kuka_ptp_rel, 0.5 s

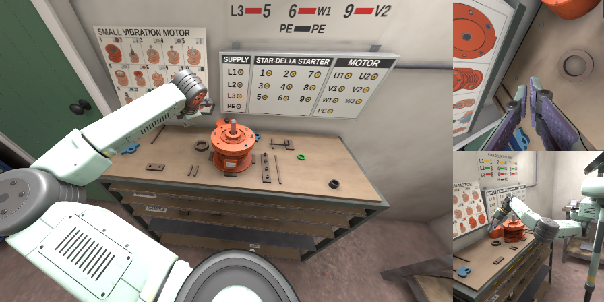R joints -81 102 72 113 108 85 18, 749 252 151, 53 34 -78, -59 -51 -63, 4. Torso joints 619. Base. Head 9 43. Camera 238 13 494, 72 11 -68, 15 -99 0

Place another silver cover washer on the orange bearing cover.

PTP_REL {A1 -4.97, A2 -5.46, A3 14.36, A4 -1.58, A5 22.25, A6 -19.00, A7 19.29}
GRIP(6.9)
